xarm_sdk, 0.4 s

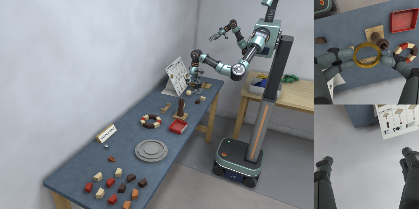R 527 -278 457, 72 4 -69, 11 98 17, 126, tips 0 -75 146, 12 74 147, -12 74 147. L 454 496 283, 3 10 -99, 26 96 10, 43, tips 0 32 130, 12 -29 131, -12 -27 131. Base. Camera -45 2044 1028, 40 -77 -50, -88 -47 2
right.set_servo_cartesian([526.9, -278.3, 457.1, 166.0, 44.2, 163.8])
right.set_gripper_position(850)
right.move_thumb(0.0, -74.9, 145.6)
right.move_index(11.5, 73.7, 146.7)
right.move_middle(-11.5, 73.7, 146.7)
left.set_servo_cartesian([454.3, 496.3, 283.3, 174.2, 0.3, 164.9])
left.set_gripper_position(288)
left.move_thumb(0.0, 31.9, 129.9)
left.move_index(11.5, -28.5, 130.5)
left.move_middle(-11.5, -27.4, 130.6)
base.move(0.0, 0.0, 0.0)

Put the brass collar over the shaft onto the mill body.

right.set_servo_cartesian([533.7, -276.4, 454.6, 166.2, 44.0, 164.0])
left.set_servo_cartesian([460.3, 498.0, 280.3, 174.3, 0.1, 164.9])
left.set_gripper_position(188)
left.move_thumb(0.0, 24.9, 127.9)
left.move_index(11.5, -22.5, 129.5)
left.move_middle(-11.5, -22.9, 129.4)
base.move(-1.3, -0.5, 0.0)
